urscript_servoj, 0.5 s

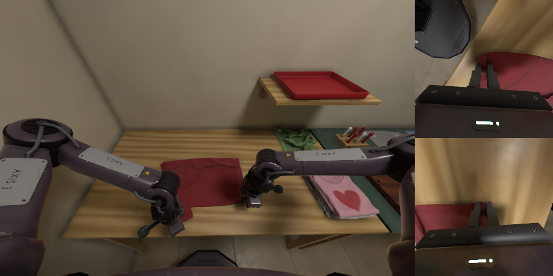R joints 90 45 -119 119 -62 -19 69, 378 -174 14, 10 0 -99, -99 0 -10, 12. L joints 90 31 -124 129 -66 -25 127, 287 129 13, 8 5 -100, 84 53 9, 11. Torso joints 731. Base. Head 0 45. Camera 133 -1 645, 71 0 -71, 0 -100 0
servoj([1.5654, 0.7936, -2.0772, 2.0687, -1.0773, -0.3345, 1.2046]) # right
rq_move(228) # right
servoj([1.5740, 0.5359, -2.1599, 2.2537, -1.1512, -0.4332, 2.2102]) # left
rq_move(229) # left
set_torso([0.731])
set_base([0.000, 0.000, 0.0000])
set_head([0.0011, 0.7868])

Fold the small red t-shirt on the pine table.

servoj([1.5592, 0.7973, -2.0818, 2.0643, -1.0584, -0.3616, 1.1915]) # right
rq_move(248) # right
servoj([1.5716, 0.5232, -2.1681, 2.2438, -1.1626, -0.4578, 2.2177]) # left
rq_move(249) # left
set_base([0.000, 0.000, -0.0002])
